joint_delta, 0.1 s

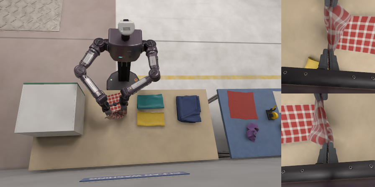R joints 93 32 -100 75 -67 6 28, 616 -142 1059, 16 20 -97, 94 25 21, 2. L joints 97 7 -107 74 -65 1 82, 582 -31 1059, 24 -10 -97, -95 -25 -21, 2. Torso joints 865. Base. Camera 987 -37 2686, -33 11 -94, 4 99 10

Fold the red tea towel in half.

R494515501524508487506498 L495496498509501485510498 B500500500
